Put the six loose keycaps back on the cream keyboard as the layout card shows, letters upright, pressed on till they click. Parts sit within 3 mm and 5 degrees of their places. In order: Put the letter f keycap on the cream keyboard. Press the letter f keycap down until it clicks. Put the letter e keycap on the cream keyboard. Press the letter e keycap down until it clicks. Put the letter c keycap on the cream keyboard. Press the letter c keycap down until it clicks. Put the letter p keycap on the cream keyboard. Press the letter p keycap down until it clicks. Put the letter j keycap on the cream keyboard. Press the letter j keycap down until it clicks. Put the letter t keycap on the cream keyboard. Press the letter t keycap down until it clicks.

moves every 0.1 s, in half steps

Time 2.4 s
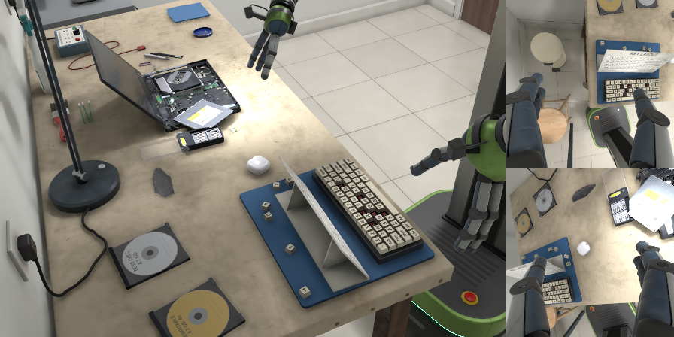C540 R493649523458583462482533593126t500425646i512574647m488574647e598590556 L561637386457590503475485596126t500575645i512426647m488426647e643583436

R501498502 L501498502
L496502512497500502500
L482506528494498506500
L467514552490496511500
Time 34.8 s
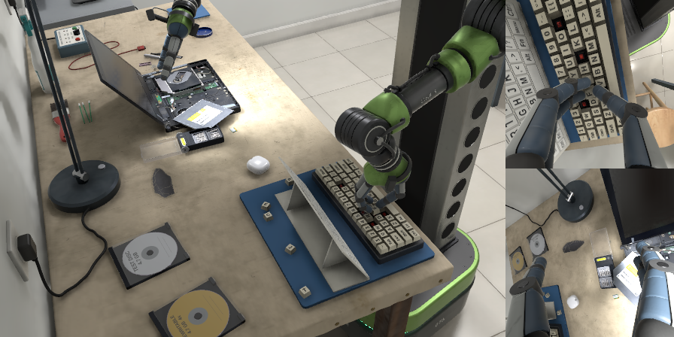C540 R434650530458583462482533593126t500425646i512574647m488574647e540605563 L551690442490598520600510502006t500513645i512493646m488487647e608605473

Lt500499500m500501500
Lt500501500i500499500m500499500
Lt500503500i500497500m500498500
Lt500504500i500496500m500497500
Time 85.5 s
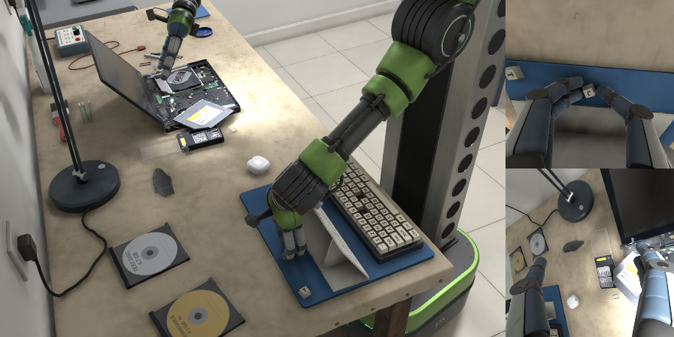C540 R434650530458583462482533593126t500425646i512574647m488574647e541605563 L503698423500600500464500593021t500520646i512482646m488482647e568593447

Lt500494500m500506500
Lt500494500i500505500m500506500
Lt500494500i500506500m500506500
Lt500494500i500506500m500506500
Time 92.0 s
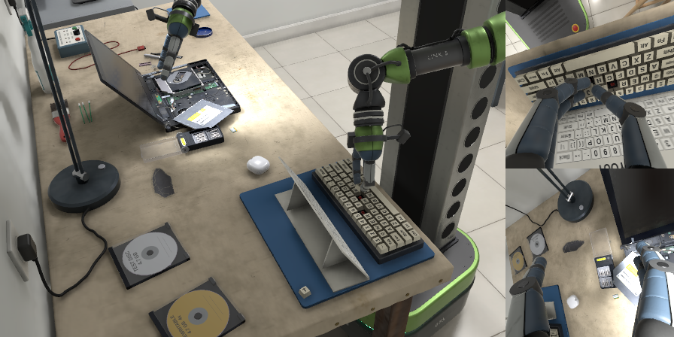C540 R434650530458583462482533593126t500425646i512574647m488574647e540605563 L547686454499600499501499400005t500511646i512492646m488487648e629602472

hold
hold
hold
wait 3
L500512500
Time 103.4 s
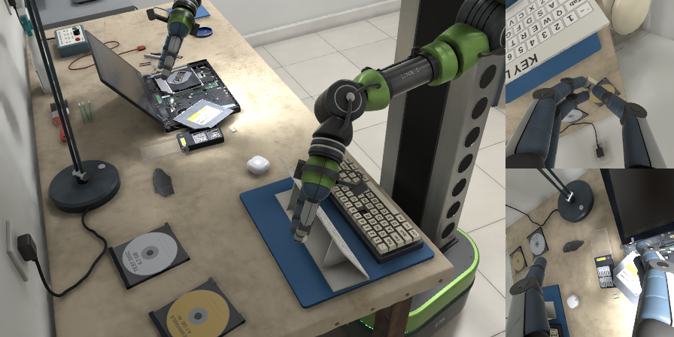C540 R434649530458583462482533593126t500425646i512574647m488574647e541605563 L510667406467592478487473405005t500512646i512487648m488493646e605605471

L550458544491472541500
L550468544493474540500
L550478544496472541500
L555492548500472540500
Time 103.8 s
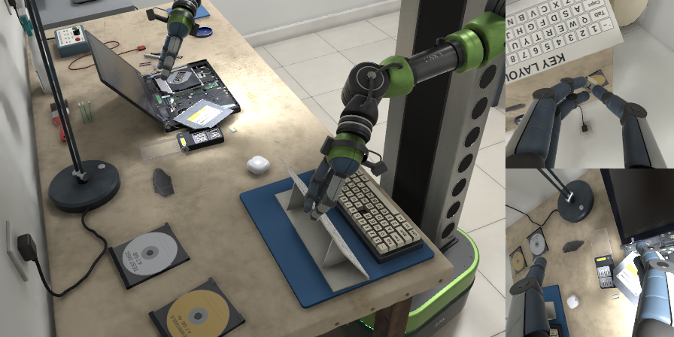C540 R434650530458583462482533593126t500425646i512574647m488574647e540605563 L517661413451581469509469405005t500512646i512487648m488493646e620604478

L557504551503470538500
L562516555511470531500
L563522557520468523500
L558528553529468508500
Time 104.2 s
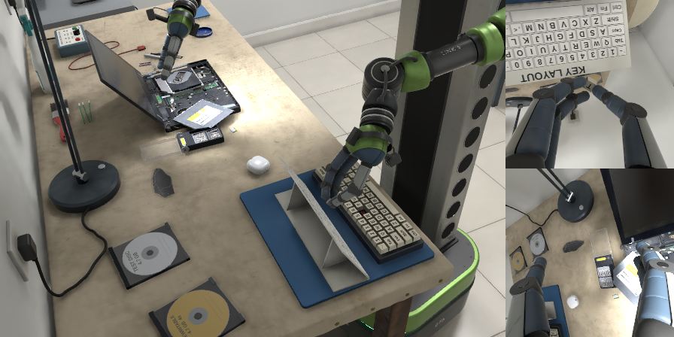C540 R434649530458583462482533593126t500425646i512574647m488574647e540605563 L527664422444575464530478407005t500512646i512487648m488493646e632601479

L551530550534470494500
L543530544535472484500
L535530539535474477500
L530528535535476473500
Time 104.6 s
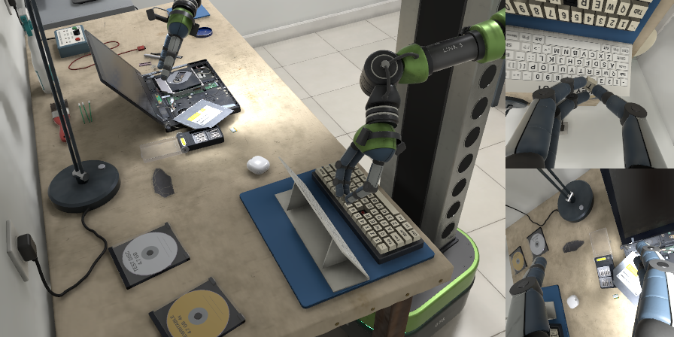C540 R434649530458583462482533593126t500425646i512574647m488574647e540605563 L534669430455585471544493411005t500512646i512487648m488493646e634601478

L529528534535476470500
L527528530533478469500
L527528530532478468500
L524528530530478466500
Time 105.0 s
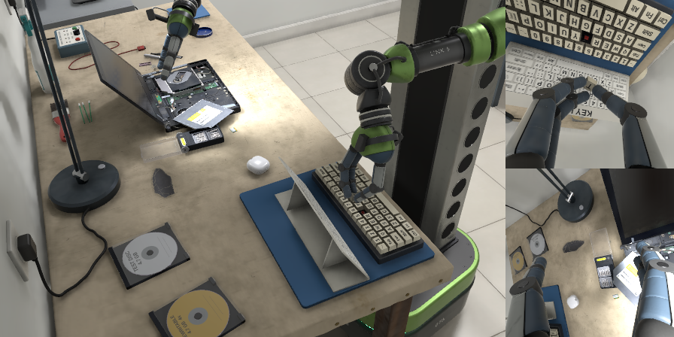C540 R434650530458583462482533593126t500425646i512574647m488574647e540605563 L539674435474595484555501417005t500512646i512487648m488493646e627603477

L523530528528476465500
L522536526525476465500
L521542525523478466500
L517548520519482474500
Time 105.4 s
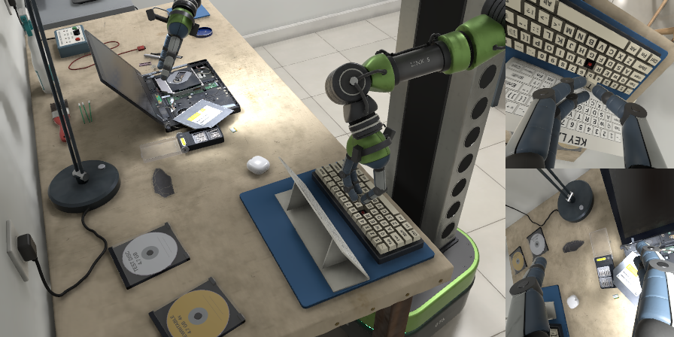C540 R434650530458583462482533593126t500425646i512574647m488574647e540605563 L542681440494600496566501425005t500512646i512487648m488493646e617605475

L511548514514488481500
L507536507
hold
hold
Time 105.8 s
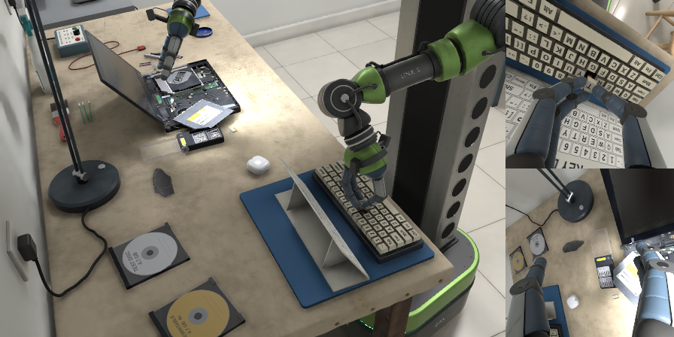C540 R434650530458583462482533593126t500425646i512574647m488574647e540605563 L544686441500600500569500427005t500512646i512487648m488493646e612605474

L503500501
hold
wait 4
L503510501
L506520501
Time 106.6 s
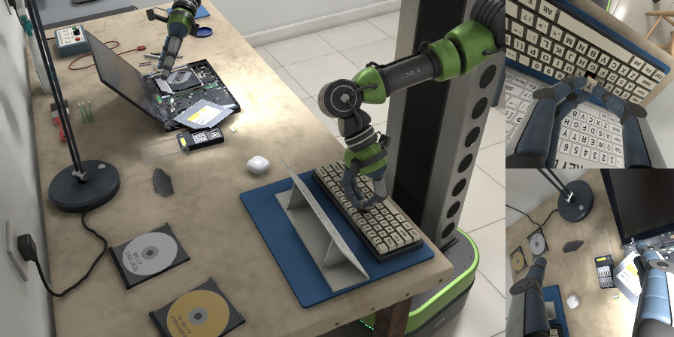C540 R434650530458583462482533593126t500425646i512574647m488574647e540605563 L544687441500600500569500427005t500512646i512487648m488493646e611605474

L506522501
L503518501
hold
Lt500498499i500504499
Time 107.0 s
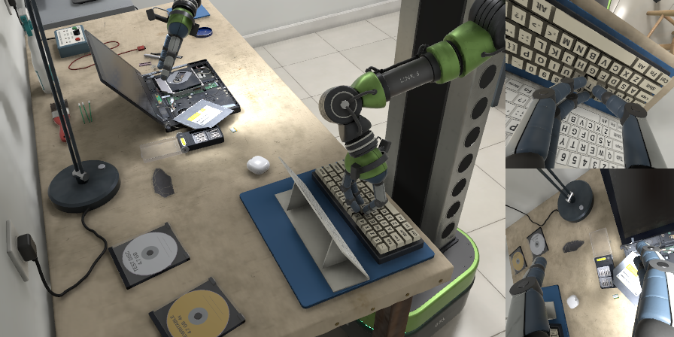C540 R434650530458583462482533593126t500425646i512574647m488574647e540605563 L544690441500600500569500427005t500512646i512487648m488493646e611605473

Lt500499500i500501500
Lt500501500i500499500m500499500
Lt500503500i500498500m500497500
Lt500504500i500497500m500496500
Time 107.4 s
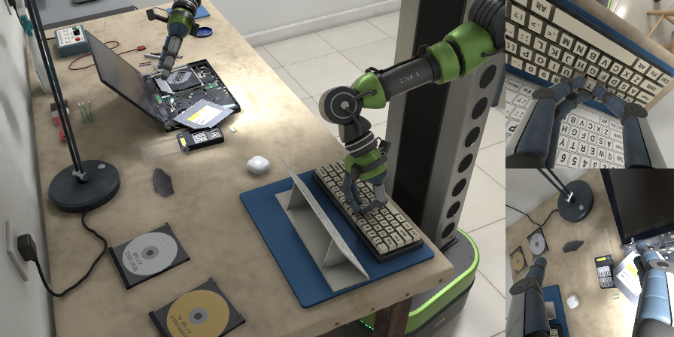C540 R434650530458583462482533593126t500425646i512574647m488574647e540605563 L544690441500600500569500427008t500513646i512485648m488493646e611605473

Lt500505500i500496500m500495500
Lt500505500i500496499m500491500
Li500498499
hold
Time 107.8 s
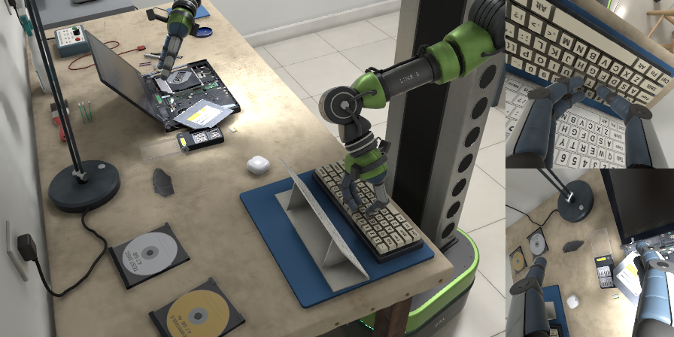C540 R434650530458583462482533593126t500425646i512574647m488574647e540605563 L544690441500600500569500427019t500519646i512482647m488485646e611605473

hold
hold
hold
L500492507509498511500
L497484514520498520500
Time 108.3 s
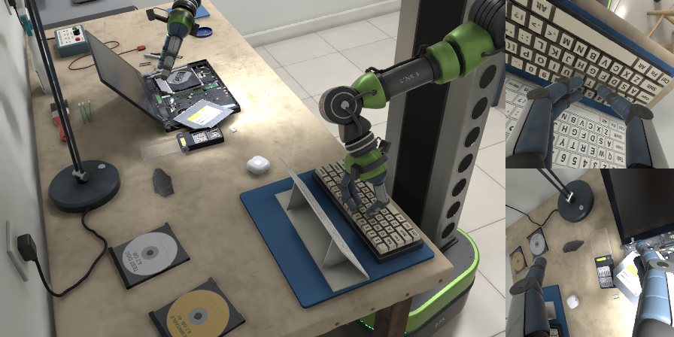C540 R434650530458583462482533593126t500425646i512574647m488574647e540605563 L544690441499600501569501427021t500520646i512482647m488482646e611605474

L498482518530498528500
L495486518531500530500
L497494514521500522500
L497500507
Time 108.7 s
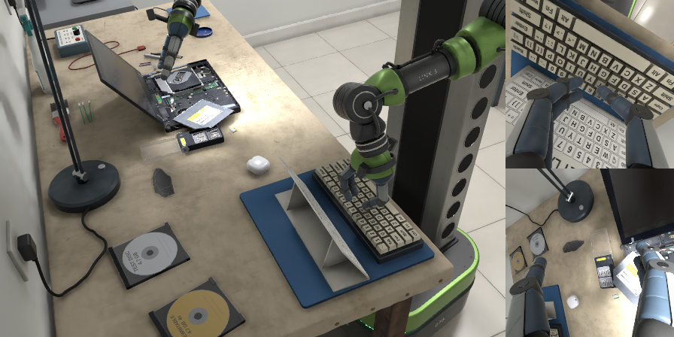C540 R434649530458583462482533593126t500425646i512574647m488574647e540605563 L543688444484597517567523430021t500520646i512482647m488482646e617605476

L499506503
L500510500501500502500
L501518502
L501522502
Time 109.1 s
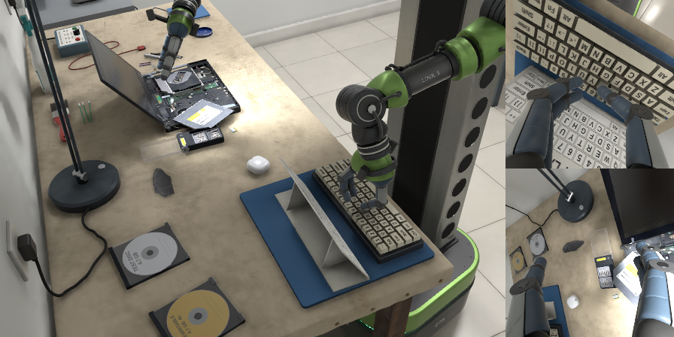C540 R434650530458583462482533593126t500425646i512574647m488574647e540605563 L542689445482597518567525430020t500519646i512482647m488482646e617605477

hold
L502516503
hold
hold
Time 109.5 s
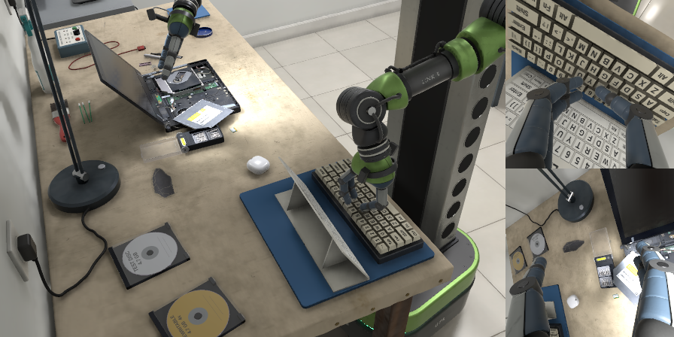C540 R434649530458583462482533593126t500425646i512574647m488574647e540605562 L542690444482597517567525430018t500516644i512482647m488482646e617605476

Lt500504502
hold
L500498504t500505503
L502476506500500504500t500506503
L508456512495498510500
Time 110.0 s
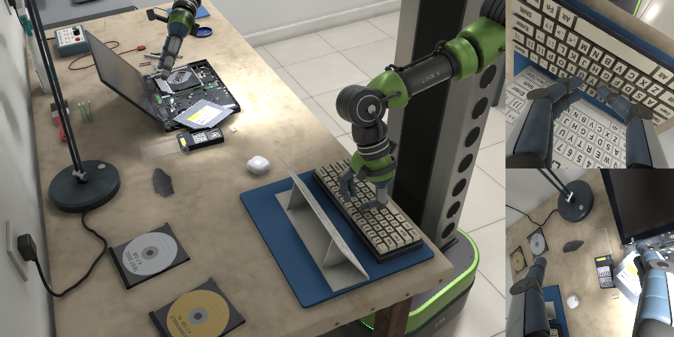C540 R434650530458583462482533593126t500425646i512574647m488574647e540605563 L542688445482597517567525430022t500521646i512482647m488482646e617605476

L515444519485496521500t500502501
L522446526479496530500t500498499
L525454531474496538500
L526460533472494542500t500506499i500492500m500492501
